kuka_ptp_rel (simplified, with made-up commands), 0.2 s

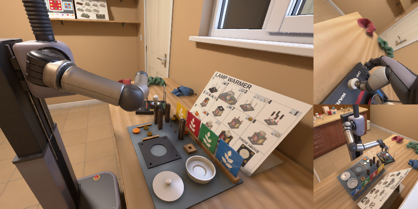R joints 69 29 95 103 -108 -52 -2, 440 95 55, 0 0 -100, 28 96 0, 33, tips 12 16 104, 20 62 105, 5 61 105, -9 34 55. Torso joints 824. Base. Camera 233 -715 458, 33 82 -47, 93 -36 2

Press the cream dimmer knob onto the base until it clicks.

PTP_REL {A1 -0.41, A2 -0.19, A3 -0.54, A4 -0.73, A5 -0.21, A6 0.76, A7 -0.42}
GRIP(31.8)
